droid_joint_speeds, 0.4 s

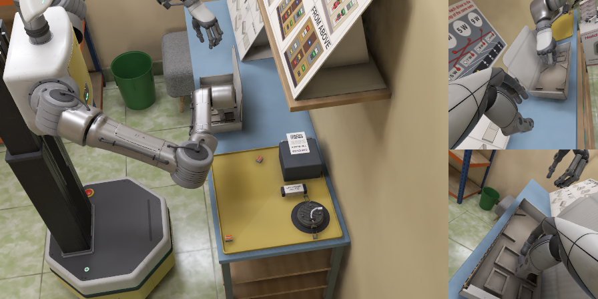R joints 64 39 -81 109 69 -40 -3, 555 43 810, 3 5 -100, 7 100 5, 0, tips 18 42 122, 19 62 123, 7 48 70, -11 46 63. L joints 112 85 -147 126 46 1 40, 542 306 934, 5 -7 -100, -63 77 -9, 40, tips 14 -23 134, 25 -79 136, 6 -79 136, -11 -79 132. Torso joints 697. Base. Camera 455 -1254 2170, 5 64 -77, 99 -15 -6

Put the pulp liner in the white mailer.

[0.00, 0.00, 0.00, 0.00, 0.00, 0.00, 0.00, 0.92, -0.003, -0.013, 0.000, 0.000, 0.000, 0.000, 0.000, -0.005, 0.016, 0.000, -0.006, 0.021, 0.00, 0.00, 0.00, 0.00, 0.00, 0.00, 0.00, 0.62, 0.000, 0.000, 0.000, 0.000, 0.000, 0.000, 0.000, 0.000, 0.000, 0.000, 0.000, 0.000, 0.000, 0.000, 0.000, 0.000]
